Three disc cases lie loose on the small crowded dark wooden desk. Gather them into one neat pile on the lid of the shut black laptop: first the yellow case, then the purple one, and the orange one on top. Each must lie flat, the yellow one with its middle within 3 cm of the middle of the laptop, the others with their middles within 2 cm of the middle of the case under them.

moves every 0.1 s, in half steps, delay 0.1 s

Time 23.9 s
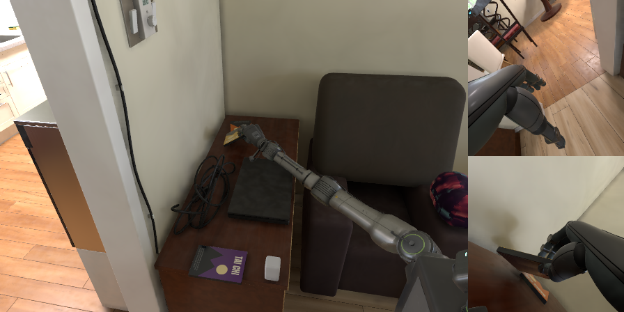C534 R505719626466553578457417537008t517543648i530567648m506570648r488551566l474549560e593725513 L458770322500600500598500480114t518513647i525376648m505375649r485375645l467377622e532777282

R524494488499500498500
R526494489
R524494488
R522494490497502499500t506538481i495482492m500484492
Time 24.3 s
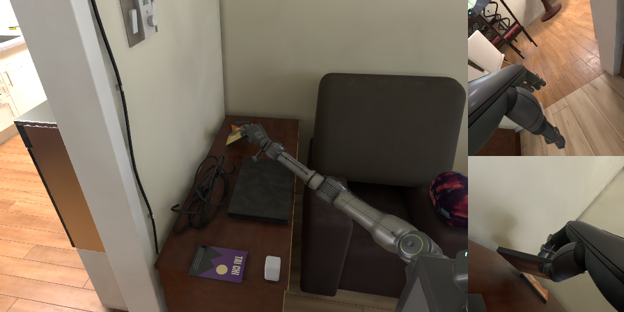C534 R509718624466553578457418537008t517543648i530567648m506570648r488551566l474549560e599728516 L459770322500600500598500480114t518513647i525376648m505375649r485375645l467377622e532777282

R518496490
R516494491
R513494494499500498500
hold
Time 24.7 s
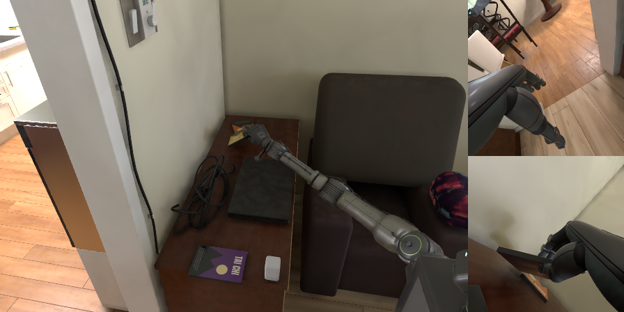C534 R512718623467554577457418539008t517543648i529567648m507570648r488551566l474549560e604730517 L459770322500600500598500480114t518513647i525376648m505375649r485375645l467377622e532777282

hold
Rt507538482
hold
hold
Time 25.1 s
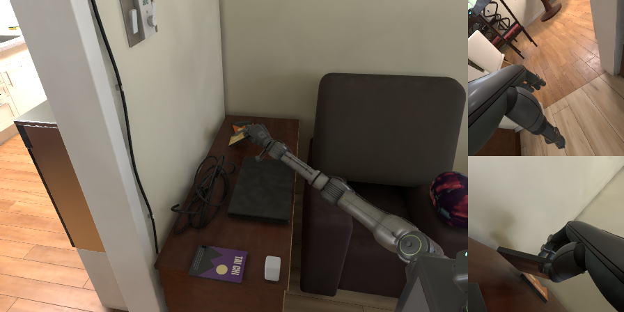C534 R512718623467554577457419539008t517543648i529567648m507570648r488551566l474549560e605730518 L458770322500600500598500480114t518513647i525376648m505375649r485375645l467377622e532777282

hold
hold
R502496496
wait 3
R508496494498502501500t507539481
R514496493
R522496490498504504500
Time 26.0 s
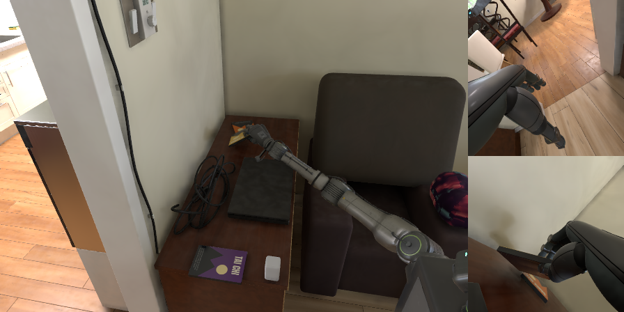C534 R513718623467554577457419539008t518543648i529567648m507569648r488551566l474549560e605731518 L458770322500600500598500480114t518513647i525376648m505375649r485375645l467377622e532777282

R528494488496506505500
R535494488496508508500
R540494487497508509500
R543496488497508509500
